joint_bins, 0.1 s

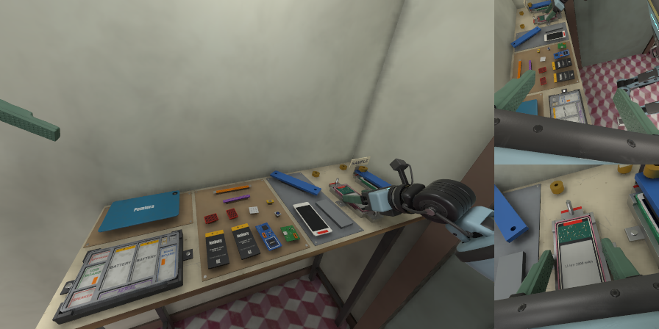R joints 61 62 -21 108 -125 56 17, 624 -399 25, 80 16 -58, 21 -98 1, 67. L joints 108 59 -25 111 -51 91 -39, 404 227 298, 8 -81 -58, -95 12 -29, 110. Torso joints 343. Base. Camera 225 -9 386, 87 -9 -49, -10 -100 0

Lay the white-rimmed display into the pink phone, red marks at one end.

129 128 128 128 129 129 128 156 128 128 128 128 128 128 128 255 128 128 128 128
